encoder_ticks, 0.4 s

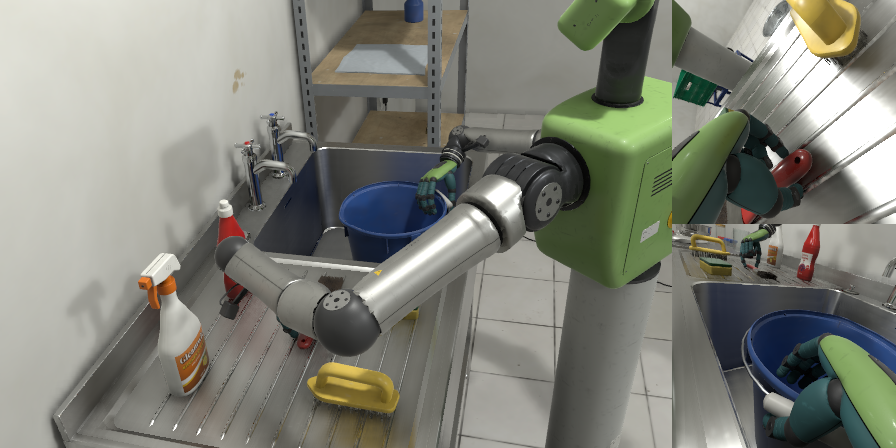R joints 53 19 -49 44 109 -89 -67, 552 -87 857, -45 32 -83, 12 95 30, 43, tips 15 17 124, 21 75 125, 4 75 125, -12 76 122, -27 77 109. L joints -4 76 -4 90 109 -104 -142, 326 490 911, 13 -17 -98, 78 63 0, 19, tips 15 -23 125, 15 -71 126, 6 -43 74, -10 -40 67, -22 -39 60. Camera -526 956 1763, 71 -46 -53, -58 -81 -7
2647,2260,1485,2547,3286,1040,1283,43,15,17,124,21,75,125,4,75,125,-12,76,122,-27,77,109,1997,2916,2005,3074,3284,867,428,19,15,-23,125,15,-71,126,6,-43,74,-10,-40,67,-22,-39,60

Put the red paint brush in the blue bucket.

2632,2319,1519,2731,3264,1130,1398,37,15,15,124,21,67,125,4,67,125,-12,67,122,-27,68,109,1997,2915,2005,3075,3285,867,429,1,15,-28,125,15,-65,126,6,-43,75,-10,-40,67,-21,-38,59
